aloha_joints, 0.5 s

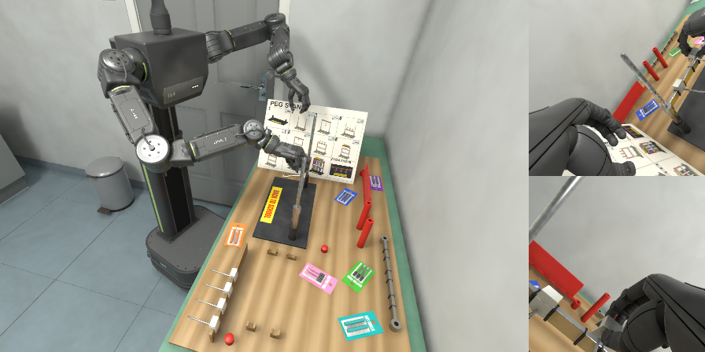R joints 52 20 -62 90 9 -52 51, 642 8 195, 42 15 -89, 84 30 45, 9, tips 13 28 104, 20 50 105, 5 50 105, -9 35 47, -18 35 43. L joints 121 61 -123 127 59 -63 75, 498 227 293, 5 2 -100, -100 -1 -5, 26, tips 12 -20 104, 20 -58 105, 5 -59 105, -9 -34 55, -18 -33 50. Torso joints 811. Base. Camera 931 -664 706, -43 67 -60, 83 56 4
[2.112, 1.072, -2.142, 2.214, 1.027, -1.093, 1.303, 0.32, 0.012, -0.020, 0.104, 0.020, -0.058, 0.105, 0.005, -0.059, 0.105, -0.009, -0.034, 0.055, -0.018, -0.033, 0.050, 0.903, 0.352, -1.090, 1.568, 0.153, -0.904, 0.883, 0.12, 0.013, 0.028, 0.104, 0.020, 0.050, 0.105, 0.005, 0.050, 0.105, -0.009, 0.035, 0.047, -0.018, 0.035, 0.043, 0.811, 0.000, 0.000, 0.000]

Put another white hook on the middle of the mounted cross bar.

[2.111, 1.072, -2.142, 2.214, 1.027, -1.093, 1.303, 0.32, 0.012, -0.020, 0.104, 0.020, -0.058, 0.105, 0.005, -0.059, 0.105, -0.009, -0.033, 0.055, -0.017, -0.033, 0.050, 0.894, 0.354, -1.089, 1.563, 0.144, -0.890, 0.885, 0.00, 0.015, 0.044, 0.098, 0.019, 0.041, 0.102, 0.005, 0.044, 0.102, -0.009, 0.035, 0.047, -0.018, 0.035, 0.043, 0.811, 0.000, 0.000, 0.000]
